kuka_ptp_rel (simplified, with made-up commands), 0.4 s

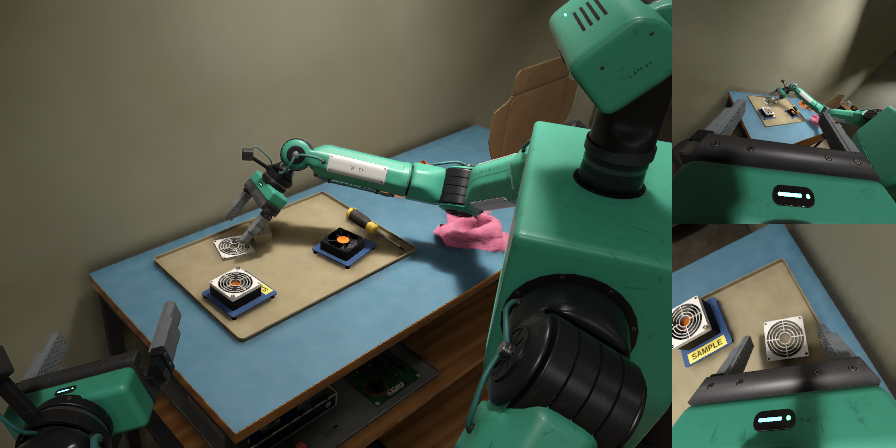R joints 35 44 -27 80 -104 63 -37, 720 -364 61, 48 48 -74, 70 -72 -1, 96. L joints 23 39 25 113 -64 85 -13, 500 350 414, 35 -93 -7, -87 -35 33, 110. Torso joints 644. Base. Camera 163 742 853, 24 -81 -53, -95 -32 5

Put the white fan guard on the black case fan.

R: PTP_REL {A1 -0.50, A2 -0.73, A3 -0.34, A4 -1.59, A5 0.02, A6 -1.19, A7 -1.48}
L: PTP_REL {A1 0.01, A2 -0.01, A3 -0.03, A4 -0.05, A5 -0.01, A6 0.01, A7 -0.03}
